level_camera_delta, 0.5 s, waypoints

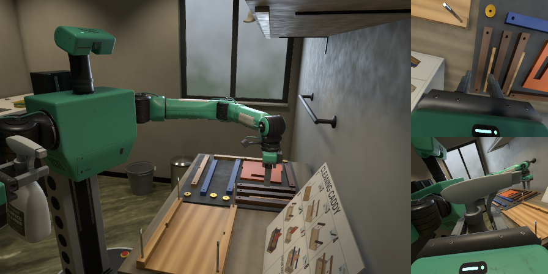R -404 268 584, 44 1 90, 89 17 -43, 51. L 232 463 903, -1 100 -1, 22 1 98, 40. Base. Camera 581, 0 31 95, 100 0 0

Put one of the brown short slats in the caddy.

R500499500500500500495 L500518501500500500500 B500500500
